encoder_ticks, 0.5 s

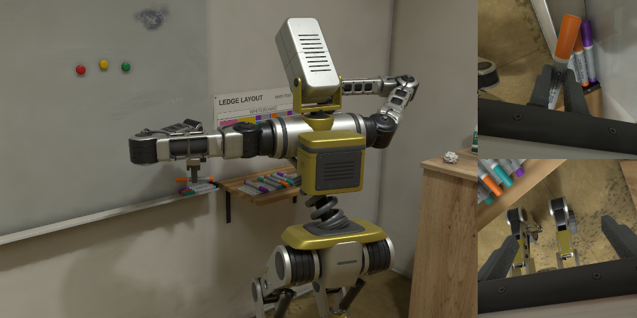R joints 119 47 -93 133 -63 90 -94, 280 -140 184, 0 0 -100, 0 -100 0, 110. L joints 96 95 -97 135 79 -73 121, 345 340 76, 33 -6 -94, 93 -16 33, 17. Torso joints 244. Base. Camera -1252 564 608, 93 -23 -28, -24 -97 -1
3404,2583,992,3563,1333,3072,976,110,3145,3131,940,3583,2947,1216,3430,17,244,0,0,2048

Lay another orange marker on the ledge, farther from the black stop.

3403,2582,992,3563,1333,3072,976,110,3179,3230,845,3564,2796,1281,3576,11,244,0,0,2048
